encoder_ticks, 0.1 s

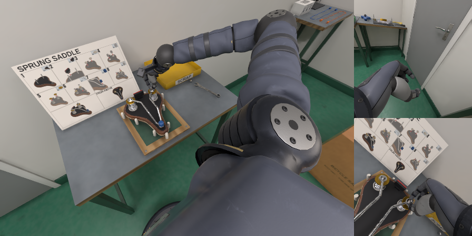R joints 106 75 -124 109 56 -45 56, 534 -391 931, 0 0 -100, 100 -9 0, 1, tips 13 35 124, 17 58 126, 6 45 74, -10 40 67, -21 39 59. L joints 9 51 -27 126 -2 -76 128, 536 303 931, 68 -31 -67, -41 -91 0, 19, tips 15 -23 125, 15 -70 125, 7 -44 74, -10 -41 66, -21 -39 60. Torso joints 710. Base. Head -50 53. Camera 98 -56 1412, 38 -46 -80, -77 -64 0
3257,2900,632,3286,2685,1540,2684,1,13,35,124,17,58,126,6,45,74,-10,40,67,-21,39,59,2149,2624,1746,3481,2025,1183,3503,19,15,-23,125,15,-70,125,7,-44,74,-10,-41,66,-21,-39,60,710,0,0,2048,1479,2657

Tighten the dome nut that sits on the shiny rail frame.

3257,2901,632,3286,2685,1540,2684,3,17,32,124,16,61,126,6,45,74,-10,41,67,-21,39,58,2148,2624,1746,3481,2025,1183,3503,19,15,-24,125,14,-70,125,7,-44,74,-10,-41,66,-21,-39,60,710,0,0,2048,1481,2657
